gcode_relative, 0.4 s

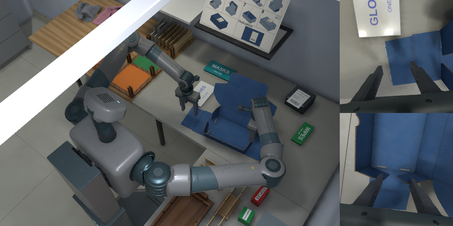R 656 -311 92, 5 1 -100, 98 19 5, 67. L 578 59 52, 1 -5 -100, 19 -98 5, 70. Base. Camera -237 -720 1598, 38 45 -81, 68 -73 -8

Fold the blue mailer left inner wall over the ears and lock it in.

T1 G91 G1 X0.1 Y0.2 Z-5.3 A-0.6 B2.6 C-0.2 S47.5
T2 G91 G1 X-0.4 Y0.0 Z0.3
